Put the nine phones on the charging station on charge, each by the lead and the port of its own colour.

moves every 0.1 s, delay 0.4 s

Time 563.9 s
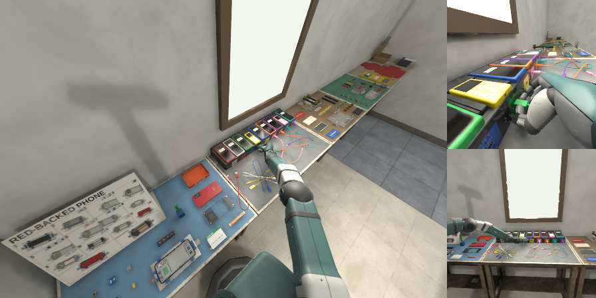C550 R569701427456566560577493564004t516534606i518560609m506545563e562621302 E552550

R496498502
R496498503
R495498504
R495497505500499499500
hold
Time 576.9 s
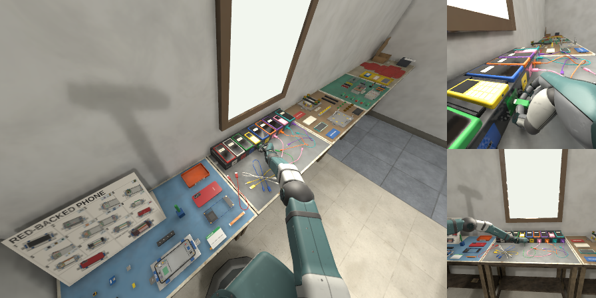C550 R569702426455567559578498562003t516534606i518560609m506545564e562620303 E552550

R493498505
R493497505
R492497506
R492497506
R492497504500499499500
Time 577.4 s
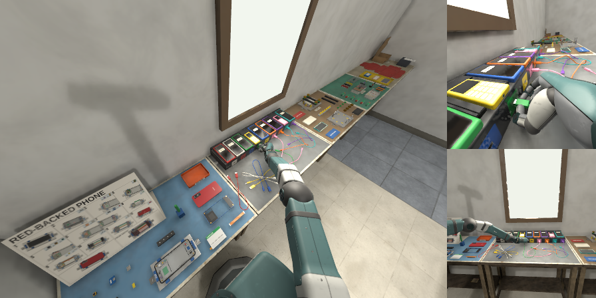C550 R568702427455567559578498562003t515535606i518560609m506545563e562622303 E552550

hold
R495496503501499499500
hold
hold
R494497504
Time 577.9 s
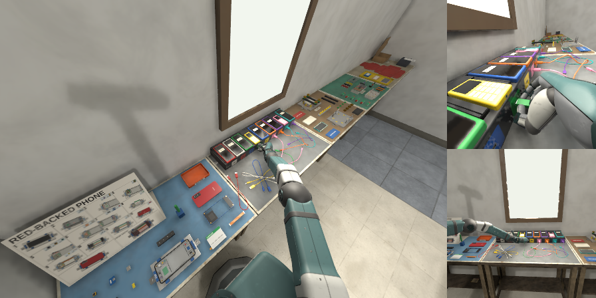C550 R567702427454567558578499563002t515536606i518561610m506545563e561623302 E552550

R494497505
R494497506501499499500
R493497506
hold
hold
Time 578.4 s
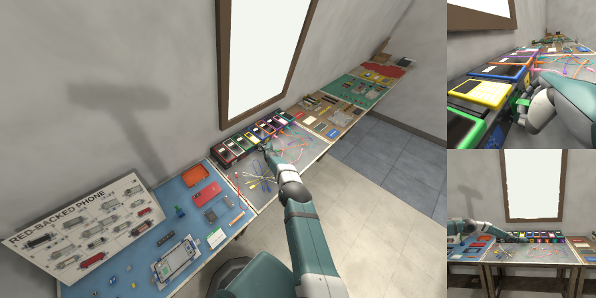C550 R568702427454567558578499563002t515536606i518561610m506545563e561623303 E552550

R499501501500500500500
hold
hold
hold
R500500500500500500500 B500500500
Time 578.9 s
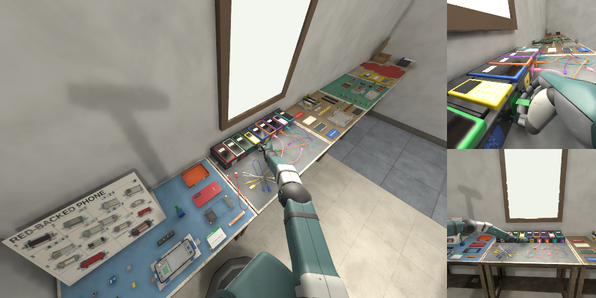C550 R568702428454567559578498563002t515535606i518561610m506545563e562623303 E552550

hold
hold
hold
R500500500500500500500
hold
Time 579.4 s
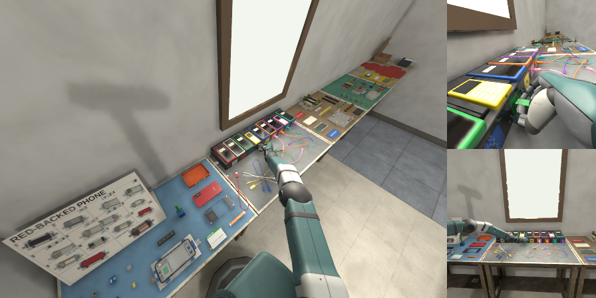C550 R569702427454567559578499562002t515535606i518561610m506545563e562623302 E552550

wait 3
Rt505520488i505478484m500500502
Rt503506496i502492493m500499506
Rt502494500i500505497m500497508
Rt501490501i499508498m500499509
Rt501490503i499509500m500501508
R499500500t500495501i499505501m500502507
R498501501i500501500
R498501501t500501499i500499500m500502505
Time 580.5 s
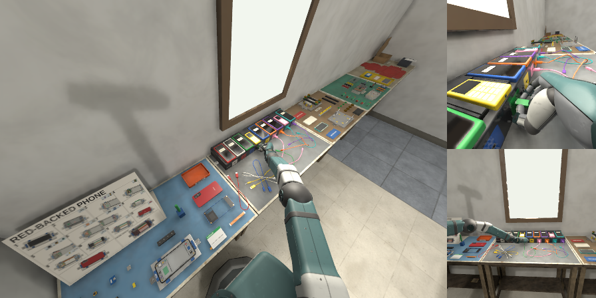C550 R569702427454567559578499562008t517530606i518564607m506542569e562623302 E552550

R499498498501499499500
R502493495m499502505
R507486490500501499500
R511478486t500502500i500498500m500500499
R511470484497500497500t501505498i501495498m500499497
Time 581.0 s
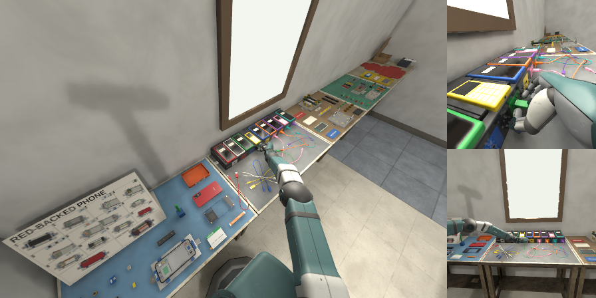C550 R569701427455566559578498562015t517526607i517568607m507543574e562621303 E552550

R509468485493498495500t500502500i500498500m500499497
R508477489489495492500t500506498i501494498m500499497
R505490492487492489500t500499501i500501501m500500499
R503498494487490488500
R502499495488489488500t500497501
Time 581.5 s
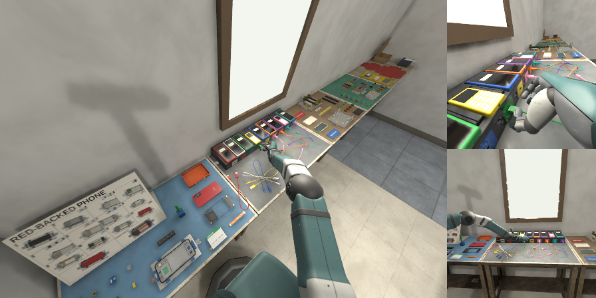C550 R574689420457570557578497562010t518529606i518565607m506544575e565602301 E552550

R502499495489488489500
R501500495490488489500
R501500496490487488500
R501500496491486488500
R501500496493486488500
